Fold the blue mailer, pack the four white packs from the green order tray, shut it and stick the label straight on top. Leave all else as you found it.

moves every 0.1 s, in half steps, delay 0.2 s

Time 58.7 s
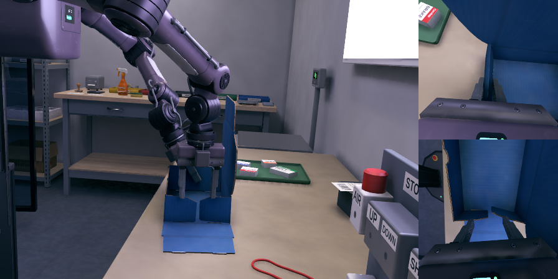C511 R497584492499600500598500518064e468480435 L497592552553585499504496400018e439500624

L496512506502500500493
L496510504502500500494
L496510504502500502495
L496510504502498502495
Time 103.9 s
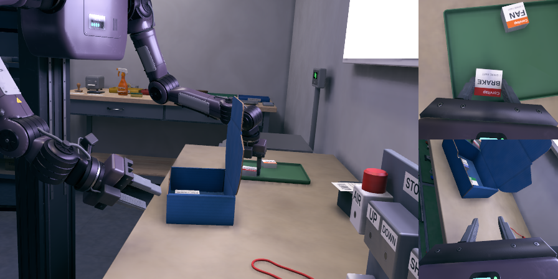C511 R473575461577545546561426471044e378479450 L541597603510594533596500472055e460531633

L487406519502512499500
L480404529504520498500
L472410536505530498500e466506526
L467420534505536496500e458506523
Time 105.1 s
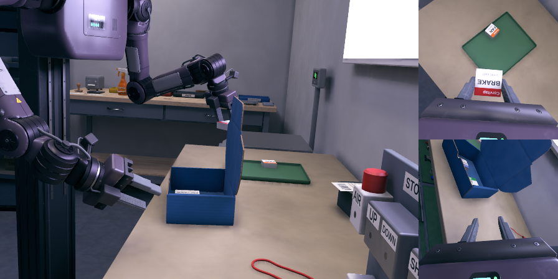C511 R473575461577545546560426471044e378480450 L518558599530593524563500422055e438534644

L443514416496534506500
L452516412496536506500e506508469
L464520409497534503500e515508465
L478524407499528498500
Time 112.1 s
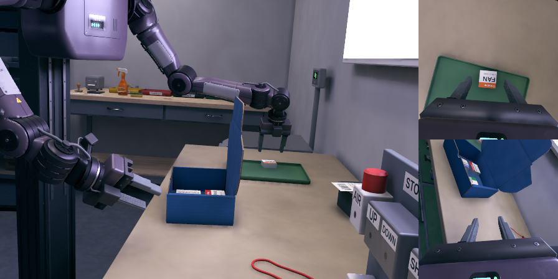C511 R473575461577545546560426471044e378479450 L564586637497594534600500508073e476522634

L499546503499500498460e516488493
L499526503499500498460
L498512501499502498460
L498502501499500498460
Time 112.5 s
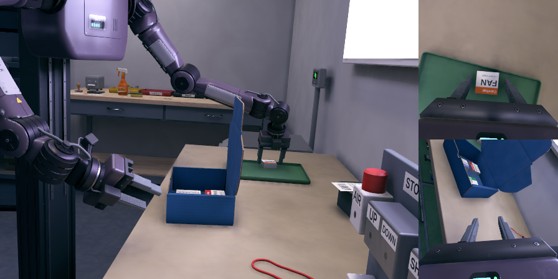C511 R474575461577545546561426471044e378479450 L564598637497594534600500508073e479521633

L496500502500500500460
L498498501500500500490
L498498501500500500490
L498498501500500500490
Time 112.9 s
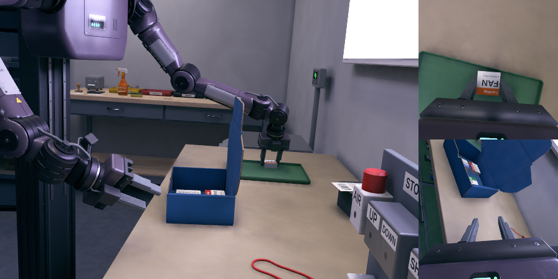C511 R473575461577545546560426471044e378479450 L564599637498594534600500508048e479520632

hold
hold
L496498502
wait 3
L498470501
L496438500
L480420494502506499500
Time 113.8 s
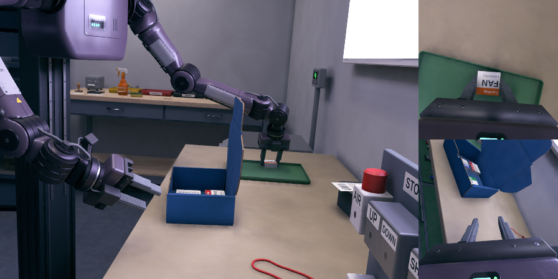C511 R473575461577545546561426471044e378479450 L564598637497594534600500508048e479521632

L463414486504512500500
L445422474506520499500
L432438465506526499500
L424456453507532501500
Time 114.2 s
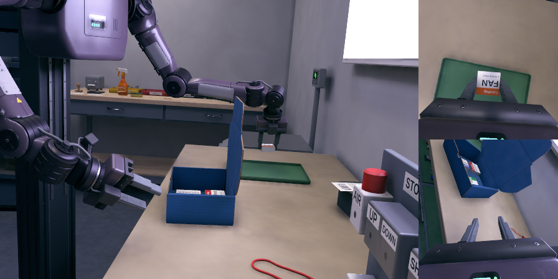C511 R473575461577545546560426472044e378479450 L559580635501593536600498501048e472525637

L424466444507532501500
L429478433504534500500
L432490427502534499500e461510506
L434496422502534499500e469508503
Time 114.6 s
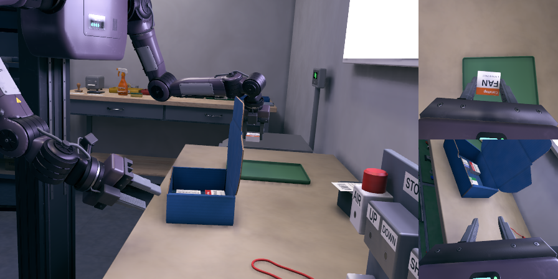C511 R473575461577545546560426471044e378480450 L543571623511591539597498477048e458530643

L436496421502534499500
L436498421502534499500
L436498421500534500500
L436498421500534500500
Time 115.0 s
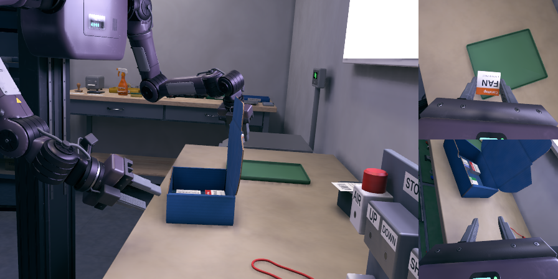C511 R473575461577545546560426471044e378480450 L529569606522590537588497452048e450531646

L438498420500534500500
L438496420502534499500
L438496420502534499500
L442498419500536500500
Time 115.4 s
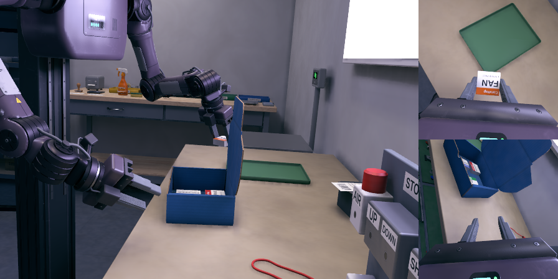C511 R473575461577545546560426471044e378480450 L515569587532590530572498431048e450531648

L448498414500536500500e516506462
L458500411500534500500e520508452
L469504411500534500500e525506447
L482508405500532500500e527502438
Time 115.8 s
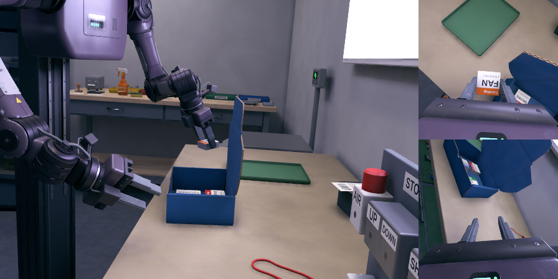C511 R473575461577545546560426471044e378479450 L502568568540589522551498414048e454531643

L493508400500528500500e528498426
L506510401500524500500e529494419
L515512401500522500500
L525514403498522501500
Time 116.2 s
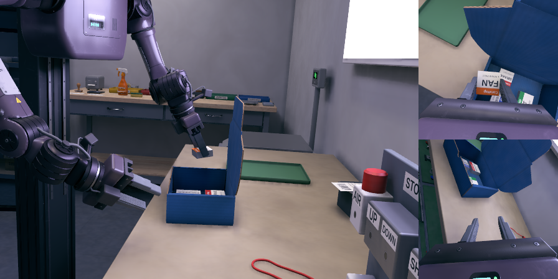C511 R473575461577545546560426471044e378479450 L499570546544589513530499405048e460532629

L534514406498522501500
L537516407500522500500
L534514410500520500500
L526510431498516501500
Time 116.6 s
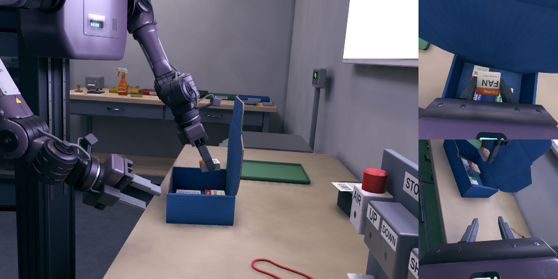C511 R473575461577545546560426471044e378479450 L506574524546589506514500401048e467528611

L517506455498512501500
L509502481
L503498497
hold
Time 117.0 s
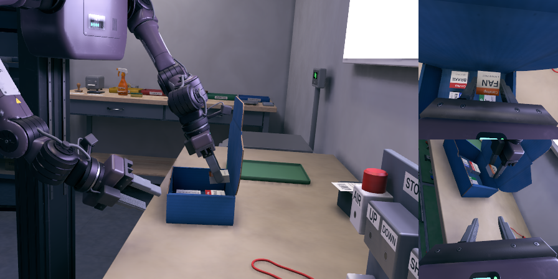C511 R473575461577545546560426471044e378479450 L511576510546589502503501400048e471521598

hold
L500530504499500507500
L500562504499500512500
L499580503499500513500
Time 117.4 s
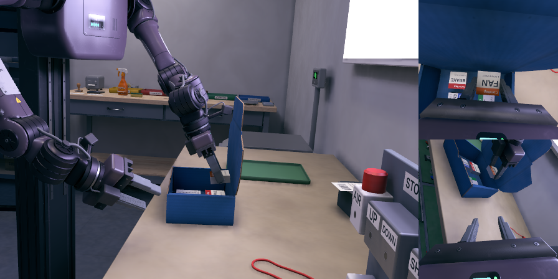C511 R473575461577545546560426471044e378479450 L511577509545589501503500400048e472521597

L501582502498500516500
L500564504
L498540505499500503516
L497520503
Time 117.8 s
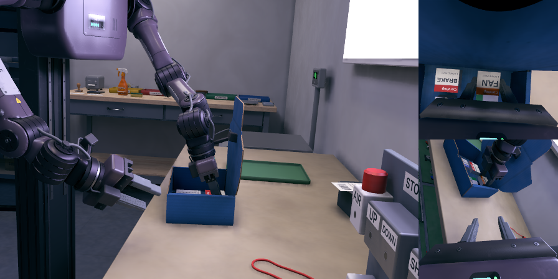C511 R473575461577545546561426471044e378479450 L512595509535594501503500400048e470520593

L498508501
L499504503
hold
hold
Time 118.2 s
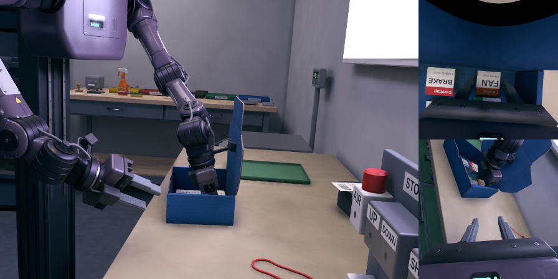C511 R473575461577545546560426471044e378479450 L511600509535594501503500400064e469520591

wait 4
L498498505
hold
hold
hold
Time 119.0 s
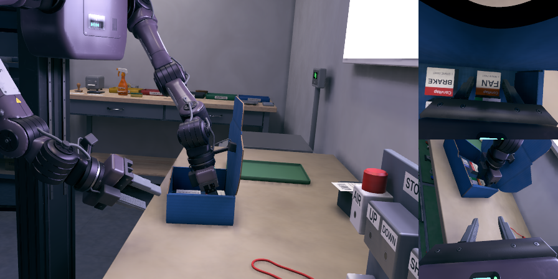C511 R473575461577545546560426471044e378479450 L511600510535594501503500400064e469520592

L499484503499508498500
L496468502499516492500
L495456504501522487500e522500525
L494448505502528484500
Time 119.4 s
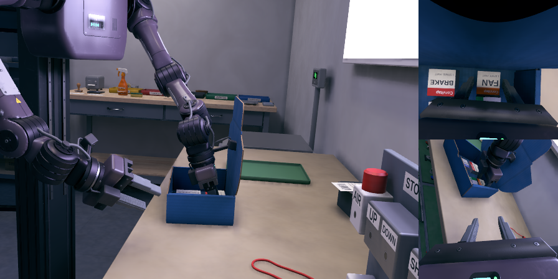C511 R473575461577545546560426471044e378479450 L511597510536593499498500400064e469520593

L495442502501532482500
L493444503501532482500
L493444503501530482500
L493442503502530484480
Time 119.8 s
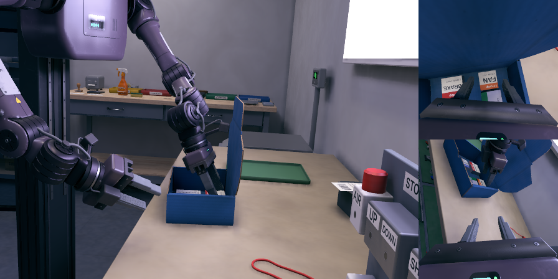C511 R473575461577545546560426471044e378479450 L510586510547588490477502403064e475521601

L493436503502532484500
L493428503501532482500
L490414507501530482500
L489402509501530482500
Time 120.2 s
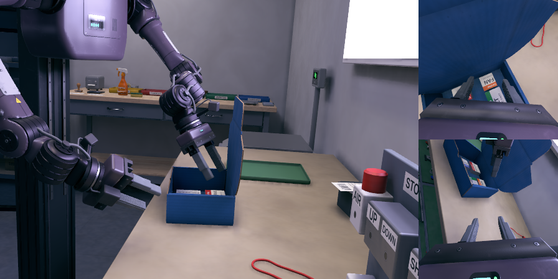C511 R473575461577545546560426471044e378479450 L508572510554581479454507411058e481518609

L489394509501530482500e516486521
L488394512501532482500e510490517
L491400515501532482500e503500521
L496408521501530482500e498506525
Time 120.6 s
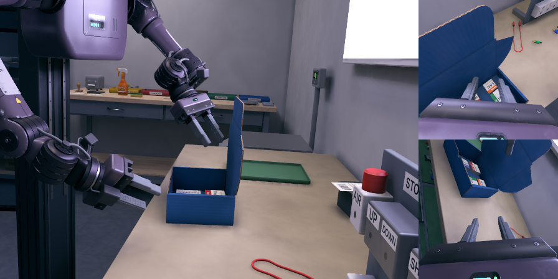C511 R473575461577545546560426471044e378479450 L506550511558573465436515425044e485515616

L503414531501530482500e499502531
L508424538501530482500e505496540
L513436544501530482500e515482553
L518444549501530482500e524464568
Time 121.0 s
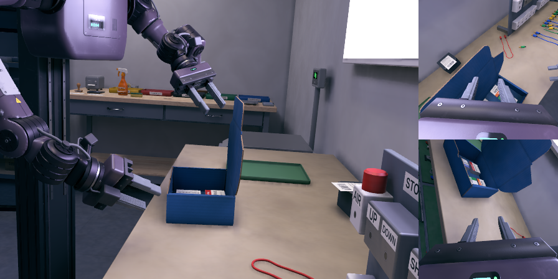C511 R473575461577545546560426471044e378479450 L506530517558565451422526443044e485516623

L523450556502530484500e527448589
L528456562502532484500e517438606
L528464567501532482500e499436619
L526474567501532482500e481436618
